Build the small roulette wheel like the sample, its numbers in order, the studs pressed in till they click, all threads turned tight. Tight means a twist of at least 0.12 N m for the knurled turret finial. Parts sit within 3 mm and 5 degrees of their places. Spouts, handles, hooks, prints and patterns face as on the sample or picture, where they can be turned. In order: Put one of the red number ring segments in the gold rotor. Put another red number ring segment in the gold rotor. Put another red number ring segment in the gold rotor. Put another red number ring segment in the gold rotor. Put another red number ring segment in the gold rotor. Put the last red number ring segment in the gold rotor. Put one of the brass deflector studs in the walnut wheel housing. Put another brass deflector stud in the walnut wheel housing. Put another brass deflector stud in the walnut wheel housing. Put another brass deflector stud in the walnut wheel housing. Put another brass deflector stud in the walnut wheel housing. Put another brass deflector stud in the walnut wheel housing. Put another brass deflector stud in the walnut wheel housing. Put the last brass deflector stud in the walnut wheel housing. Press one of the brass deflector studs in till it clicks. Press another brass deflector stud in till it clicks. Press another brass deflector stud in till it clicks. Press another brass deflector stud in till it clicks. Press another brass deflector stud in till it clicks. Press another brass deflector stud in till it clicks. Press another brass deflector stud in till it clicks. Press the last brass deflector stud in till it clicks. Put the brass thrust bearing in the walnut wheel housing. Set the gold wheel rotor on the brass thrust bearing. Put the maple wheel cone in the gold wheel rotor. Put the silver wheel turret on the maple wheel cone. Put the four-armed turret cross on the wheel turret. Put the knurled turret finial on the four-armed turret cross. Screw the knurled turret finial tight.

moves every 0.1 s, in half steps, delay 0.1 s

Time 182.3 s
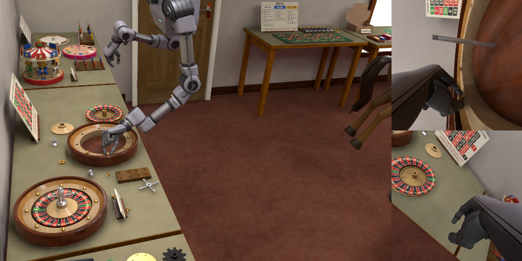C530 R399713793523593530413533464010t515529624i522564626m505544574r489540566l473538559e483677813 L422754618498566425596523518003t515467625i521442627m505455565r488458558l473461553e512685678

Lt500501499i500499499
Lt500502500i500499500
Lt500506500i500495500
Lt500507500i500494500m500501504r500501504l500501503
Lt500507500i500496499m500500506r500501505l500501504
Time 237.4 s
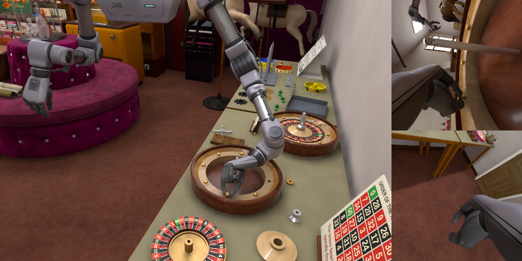C531 R359615473484593534492533406010t515529624i522564626m505544574r489540566l473538559e379579557 L528655409471566431595523482002t516466624i521443625m505455565r488458558l472461553e548574493

L502506504
L500506503
hold
Lt502493498i499508497
Lt503491498i499509497m500500499l500500499
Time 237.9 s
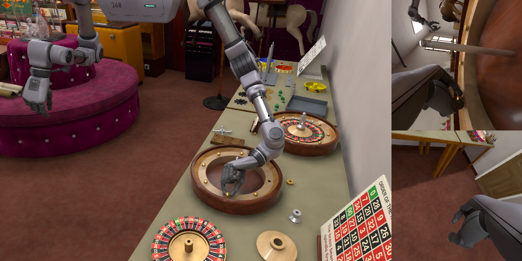C531 R359615473484593534492533406010t515529624i522564626m505544574r489540566l473538559e379579557 L529656409471566431595523482001t515466624i521443626m505455565r488458558l473461553e547575492

Lt503490497i499510496m500500498r500499499l500499499
Lt502492498i499508497m500500499
Lt501498499i500503499r500500499l500500501
Lt500501500i500499500m500500501r500501501
hold
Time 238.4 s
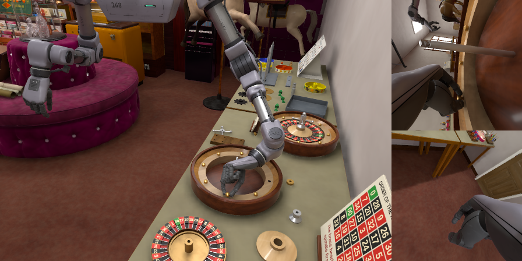C531 R359615473484593534492533406010t515529624i522564626m505544574r489540566l473538559e379579557 L528656409471566431595523482002t514466624i521443626m505455564r488458557l472460553e547575492

Lt501502500i500499500m500500501
Lt501502500i500499500
Lt501505500i500497500
Lt501506501i500497500
Lt501506501
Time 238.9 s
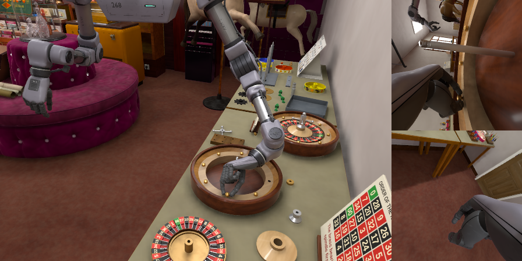C531 R359615473484593534492533406010t515529624i522564626m505544574r489540566l473538559e379579557 L528656409471566431595523482005t514467623i522439626m505455565r488458558l472461553e547575492

Lt501506501
Lt502506501
hold
L502502501t502506501
hold
Lt502506501
L502498501t502507501i500498500m500500502r500500501l500501501
L502482501t503508502i500497500m500501505r500501504l500501503
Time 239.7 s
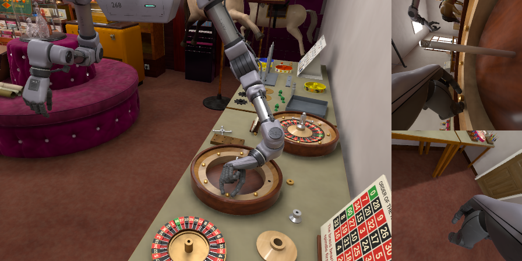C531 R359615473484593534492533406010t515529624i522564626m505544574r489540566l473538559e379579557 L528656409471566431595523482010t514472624i522437626m505455566r488458558l473461554e547575493

L502460501t503507501m500500506r500501505l500501504
L503434503503500500500t500499500m500500505r500501505l500501504
L507414508507500498500t499495500m500500504r500501504l500501503
L514412527518502494500t498495500
L520424545529504493500r500500502l500500501
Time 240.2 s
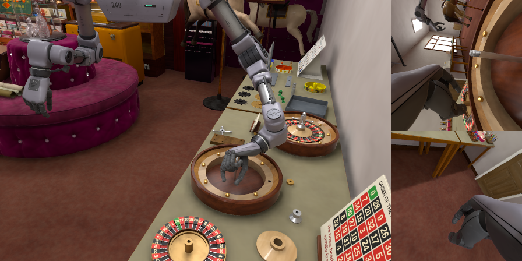C531 R359615473484593534492533406010t515529624i522564626m505544574r489540566l473538559e379579557 L530639412472572436596522483013t515474625i522435626m505456573r489460565l473463559e560566505

L526438557533504491500
L528454561533504491500
L526464563535504492500
L528470561535504492500
L527478553530504491500m500500501
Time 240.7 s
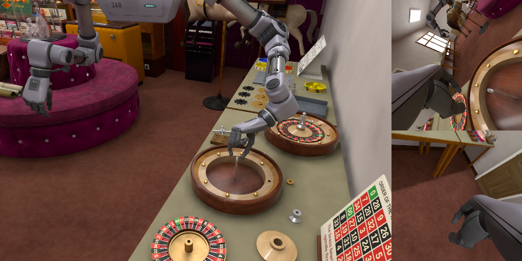C531 R359615473484593534492533406010t515529624i522564626m505544574r489540566l473538559e379579557 L537627429478590463597518486012t515473625i522435626m505456574r489460566l473462559e578545509

L522486543526502493500
L512494530521502494500
L508498519514502496500
L505504509507502498500
L502508504506500499500
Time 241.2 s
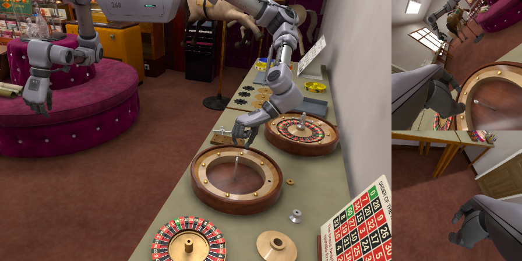C531 R359615473484593534492533406010t515529624i522564626m505544574r489540566l473538559e379579557 L541626437482596478598516487012t515473625i522435626m505456575r489460566l473462559e581538508

L500506500503500500500
hold
hold
hold
B500500501
B499501508
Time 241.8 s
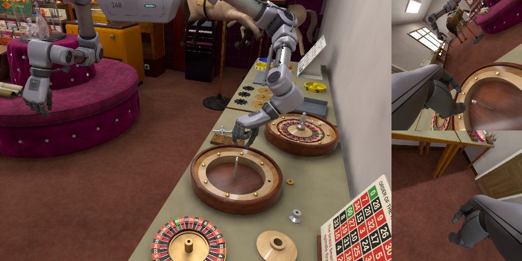C531 R359615473484593534492533406010t515529624i522564626m505544574r489540566l473538559e379579557 L541627438482596480598516488012t515473625i522435626m505456575r489460566l473462559e580539508

B497502520
B494503535
B491504549
B489505560
B488505568
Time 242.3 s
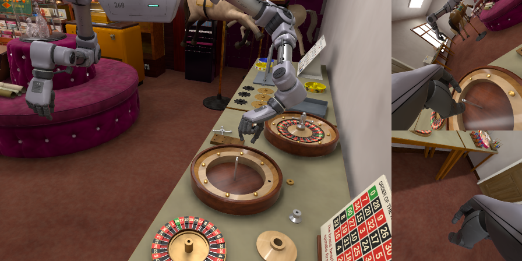C531 R367615466480593532503533406010t515529624i522564626m505544574r489540566l473538559e377579550 L552627451485596478599516499012t515473625i522435626m505456575r489460566l473462559e583539530

B487506573
B487506575
B487506572
B488505569
B490505561
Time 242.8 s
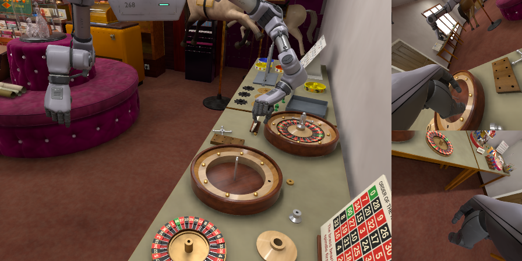C531 R388615453472593525528533410010t515529624i522564626m505544574r489540566l473538559e376579537 L571627488491596474595516525012t515473625i522435626m505456575r489460566l473462559e580539572

B492504551
B493503539
B495502525
hold
hold
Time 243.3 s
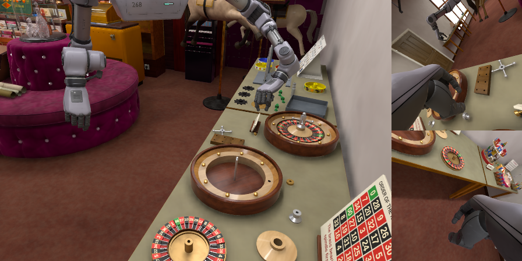C531 R402615448468593521541533415010t515529624i522564626m505544574r489540566l473538559e377579531 L577627511495596473591516539012t515473625i522435626m505456575r489460566l473462559e575539591

hold
hold
hold
hold
L501510514508498499500
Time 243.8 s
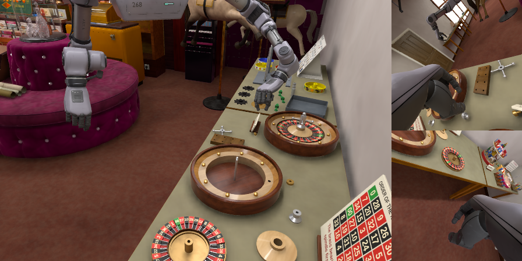C531 R401615448469593521541533415010t515529624i522564626m505544574r489540566l473538559e377579531 L577627510495596473591516539012t515473625i522435626m505456575r489460566l473462559e575539591

L503522528517498498500
L503542544524498499500
L505562551530496498500
L506584546527496499500
L504594534520498498500
